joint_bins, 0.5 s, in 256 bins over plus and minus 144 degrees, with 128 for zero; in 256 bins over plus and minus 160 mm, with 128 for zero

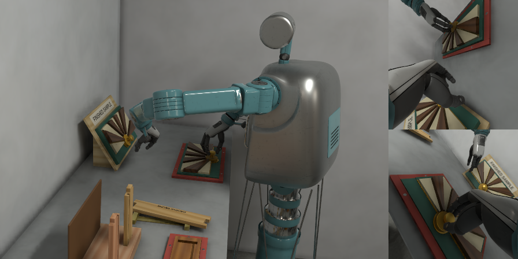R joints 43 33 -70 131 23 -77 38, 351 -29 819, 0 0 -100, 71 71 0, 25, tips 15 26 124, 25 66 126, 7 66 126. L joints 98 55 -111 96 117 -33 -91, 542 220 863, 48 -2 -88, 19 98 8, 26, tips 15 -18 124, 15 -75 126, 7 -44 74. Torso joints 272. Base. Camera -404 1533 1529, 45 -83 -34, -86 -50 7

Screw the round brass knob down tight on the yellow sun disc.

144 128 121 111 177 140 65 98 128 124 128 127 133 128 128 134 128 128 128 128 128 128 128 128 69 128 128 128 128 128 128 128 128 128 128 128 128 128
